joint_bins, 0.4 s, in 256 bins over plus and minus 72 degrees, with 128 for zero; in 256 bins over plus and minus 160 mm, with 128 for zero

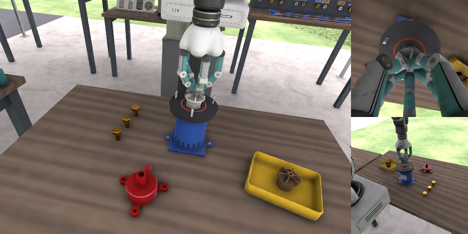R joints -10 27 112 0 41 -45, 542 84 204, 0 0 -100, 58 81 0, 12, tips 0 -13 146, 14 -4 146, 9 12 145, -9 12 145, -13 -4 146. Torso joints 776. Base. Camera 1047 107 475, -79 -11 -60, -19 98 7

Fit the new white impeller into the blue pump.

128 130 128 128 126 128 20 128 123 131 134 126 133 132 133 133 124 133 133 121 126 133 128 128 128 128
